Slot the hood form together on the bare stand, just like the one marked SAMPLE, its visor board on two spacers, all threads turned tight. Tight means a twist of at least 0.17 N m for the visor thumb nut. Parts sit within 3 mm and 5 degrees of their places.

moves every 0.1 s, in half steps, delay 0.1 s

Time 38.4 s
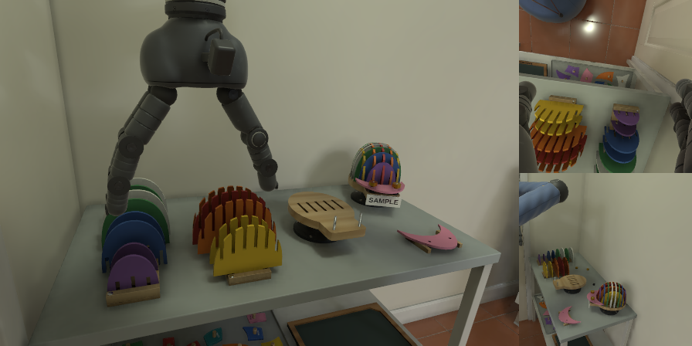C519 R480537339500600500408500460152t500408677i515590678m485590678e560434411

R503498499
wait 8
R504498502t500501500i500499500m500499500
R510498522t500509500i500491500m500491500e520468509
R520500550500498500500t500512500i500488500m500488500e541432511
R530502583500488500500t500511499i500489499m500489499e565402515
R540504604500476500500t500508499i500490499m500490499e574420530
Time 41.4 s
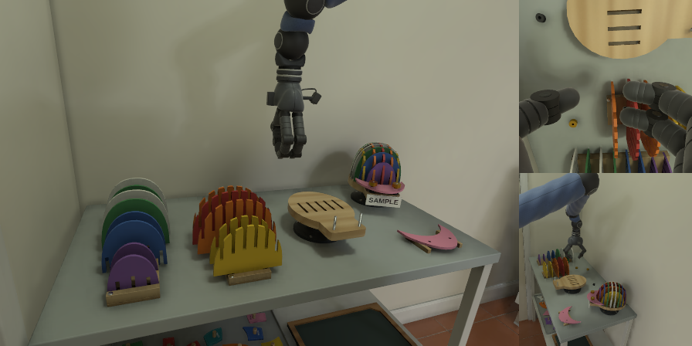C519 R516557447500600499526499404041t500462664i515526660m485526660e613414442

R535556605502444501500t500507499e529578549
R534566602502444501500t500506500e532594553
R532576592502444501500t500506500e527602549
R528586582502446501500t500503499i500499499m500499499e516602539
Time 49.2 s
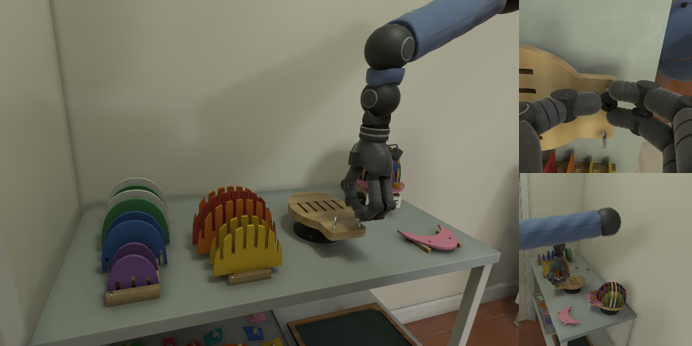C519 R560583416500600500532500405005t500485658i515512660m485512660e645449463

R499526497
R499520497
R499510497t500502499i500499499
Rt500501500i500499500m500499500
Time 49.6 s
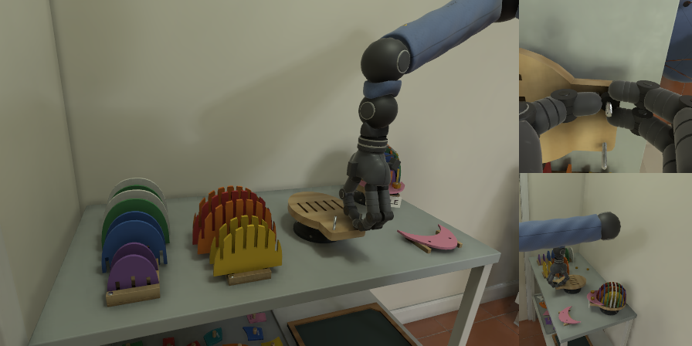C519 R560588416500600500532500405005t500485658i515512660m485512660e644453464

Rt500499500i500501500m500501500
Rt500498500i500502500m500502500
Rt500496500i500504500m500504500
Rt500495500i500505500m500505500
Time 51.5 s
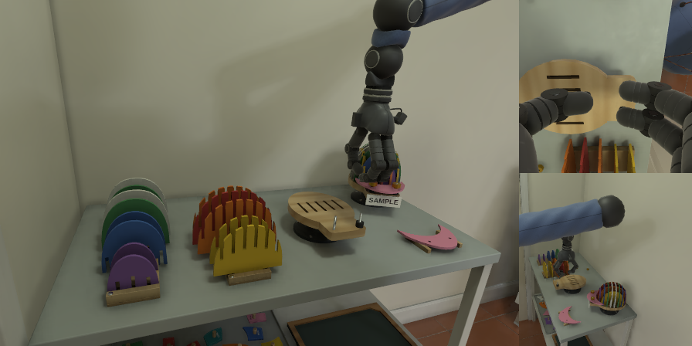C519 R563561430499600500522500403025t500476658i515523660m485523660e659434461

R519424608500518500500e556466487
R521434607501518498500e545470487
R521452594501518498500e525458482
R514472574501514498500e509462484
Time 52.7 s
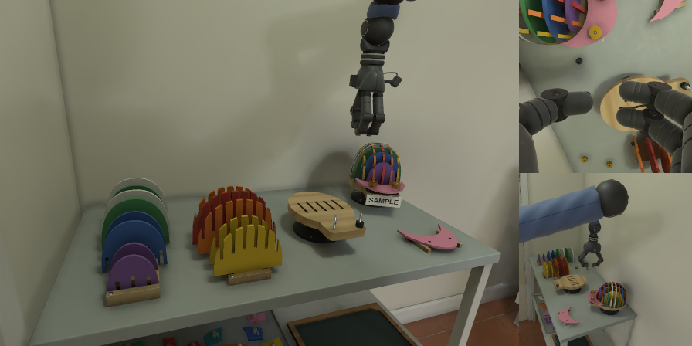C519 R570544466500600500501500400025t500476658i515523660m485523660e673422456

hold
R497498497
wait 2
R499498497
hold
R498500499500514500500
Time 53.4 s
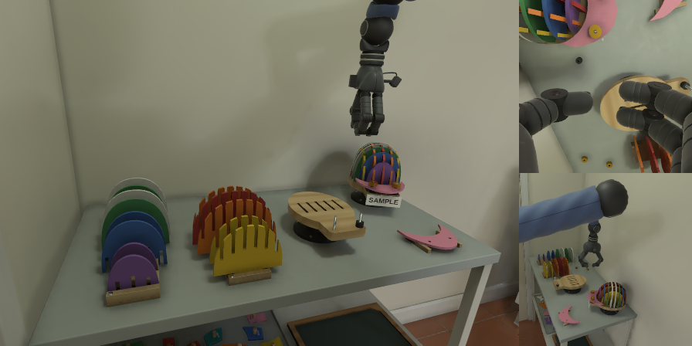C519 R570544466500600500501500400025t500476658i515523660m485523660e673422456

R499502502500538500500
R499504506502560501500
R497506512501576503500e502526510
R496510515501586503500e502526510
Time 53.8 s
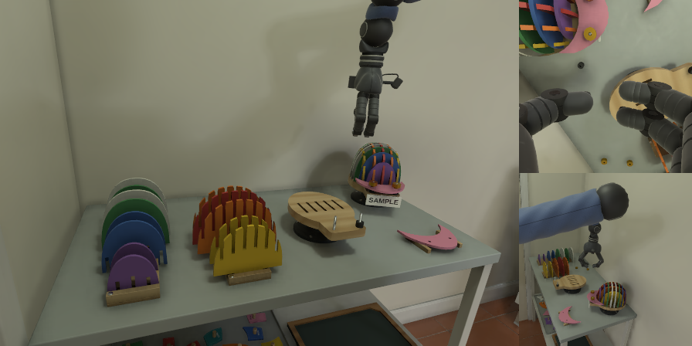C519 R570545467499600501469500405025t500476658i515523660m485523660e674426458

R494514519502588501500e495516507
R494518519502588501500e487502501
R492518518504588502500e487510505
R491522520504588502500e493530512
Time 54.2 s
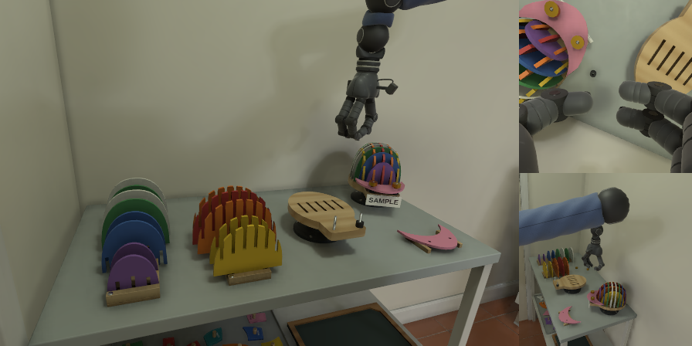C519 R569549471499600501422500438025t500476658i515523660m485523660e672427458

R492526523504590502500e491542516
R493532521502588501500e487544514
R492534518502588501500e475518507
R491538516504588500500e470512504
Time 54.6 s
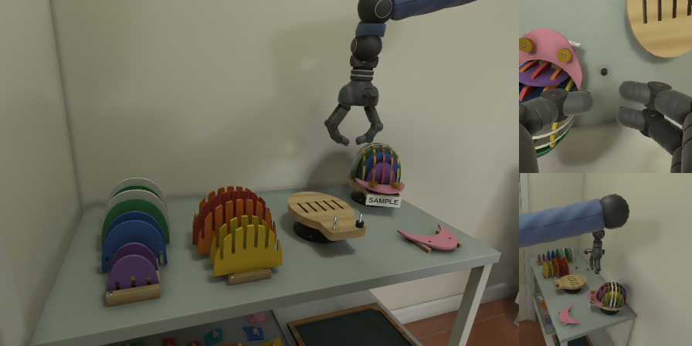C519 R567555477500600503400500500025t500476658i515523660m485523660e669434461

R491540516505590498500e472530510
R494548513503588499500e478552515
R497554512503584499500e482558516
R500560511503574499500e485560515
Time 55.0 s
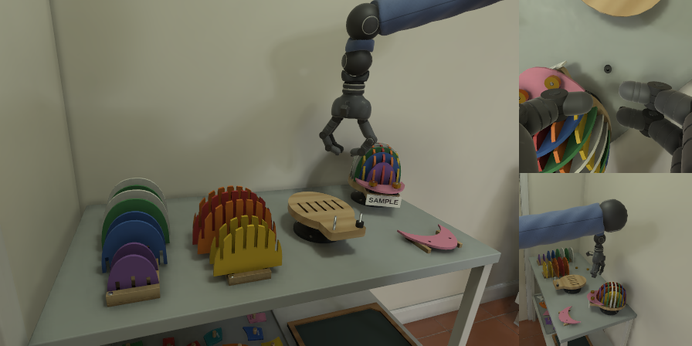C519 R566564480504600504421501561025t500476658i515523660m485523660e663440462

R499566508503562499500e486560513
R501572507503546499500e486562512
R504576506503528499500e489560510
R507576505502514501500e494556508
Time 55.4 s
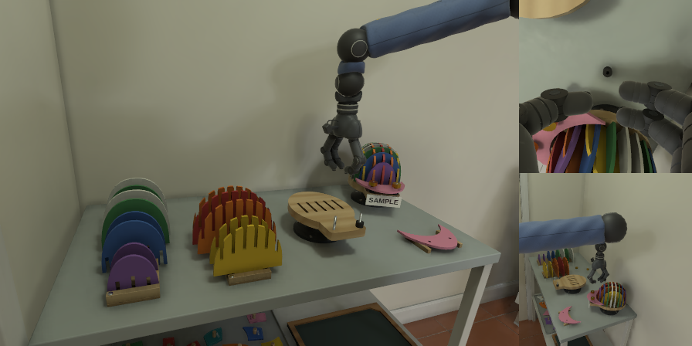C519 R566579483507600502458501591025t500476658i515523660m485523660e659452465

R507572503e495550507
R507560499
R504540500
R503524497
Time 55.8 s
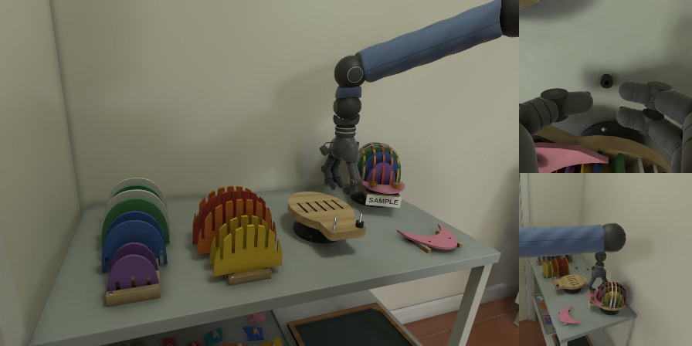C519 R567595484507600502463500593025t500476658i515523660m485523660e658462467

hold
hold
hold
hold
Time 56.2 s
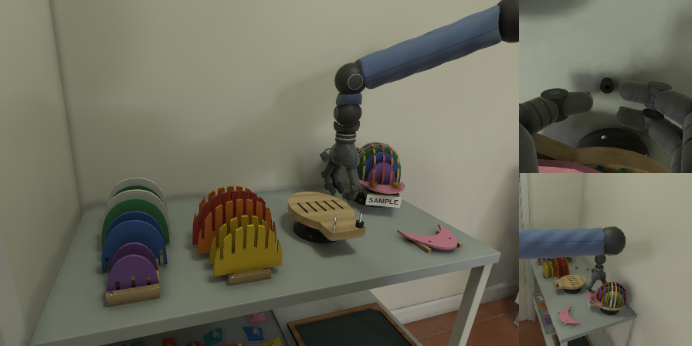C519 R568598484506600503463500593025t500476658i515523660m485523660e659464467

R499510497
R498522495
R498530495
R497530497
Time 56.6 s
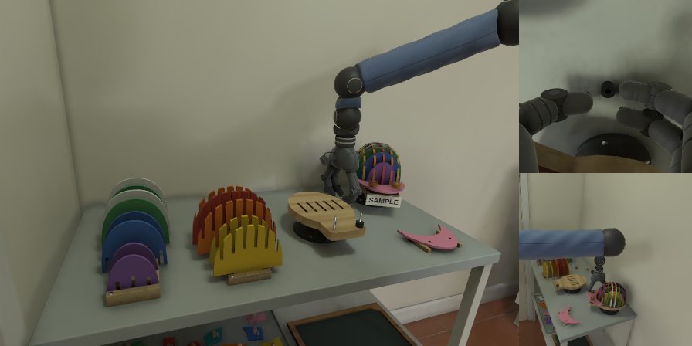C519 R568602484507600503463500593025t500476658i515523660m485523660e658466467

R499524497
R499514497
R499506497
hold
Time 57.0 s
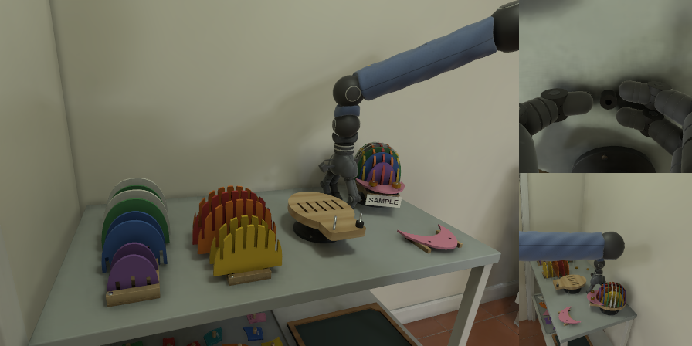C519 R568607484507600503463500593025t500476658i515523660m485523660e657470467

hold
Rt500505500i500496500m500496500
Rt500506500i500495500m500495500
Rm500495500
Rt500503500i500495500m500495500
